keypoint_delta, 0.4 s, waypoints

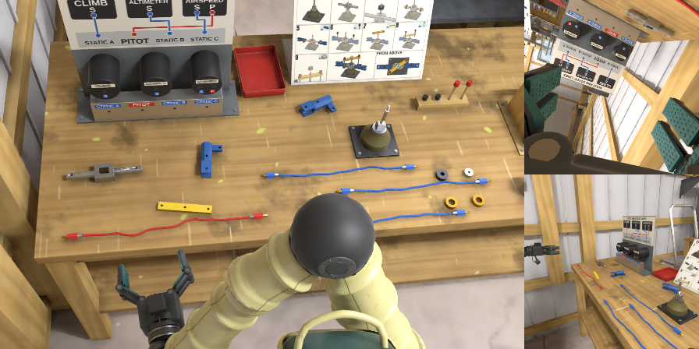R -130 1139 463, -24 9 97, -96 11 -25, 112. Camera 1354, 7 85 52, 100 -9 0

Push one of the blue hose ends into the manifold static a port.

R465486554434490511475570446
